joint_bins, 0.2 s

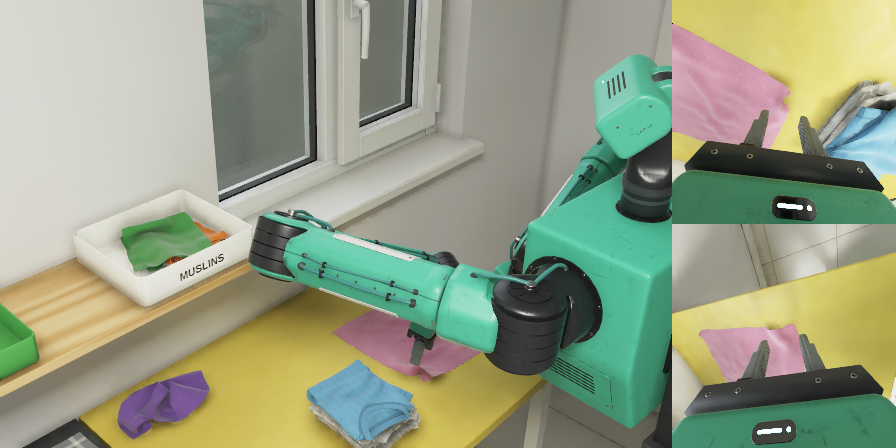R joints 87 45 -123 136 40 -71 14, 412 -182 836, 33 0 -94, -94 -1 -33, 44. L joints 93 21 -120 124 63 -68 -53, 429 53 852, 21 0 -98, -27 96 -5, 44. Torso joints 651. Base. Camera -458 1077 1907, 65 -58 -49, -67 -75 0

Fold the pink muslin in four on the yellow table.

136 130 132 126 149 131 117 103 127 133 134 124 137 126 142 103 128 128 128 128
